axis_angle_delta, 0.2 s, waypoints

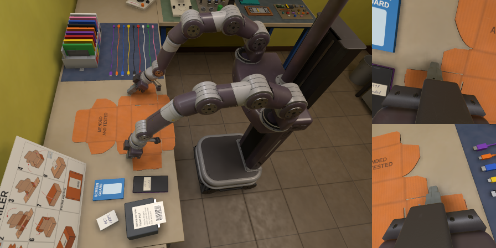R 656 -196 780, 69 -1 -72, -2 -100 0, 0. L 661 185 776, 34 -1 -94, -1 -100 1, 0. Base. Camera 560 641 1709, -16 -54 -83, -99 14 10

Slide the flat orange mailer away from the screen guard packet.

right position: -3.4 0.0 -0.3; rotation: 0.06 1.00 0.00 2.2
left position: -3.4 0.0 -0.2; rotation: 0.06 1.00 -0.01 3.9
base: 0.0 0.0 0.0
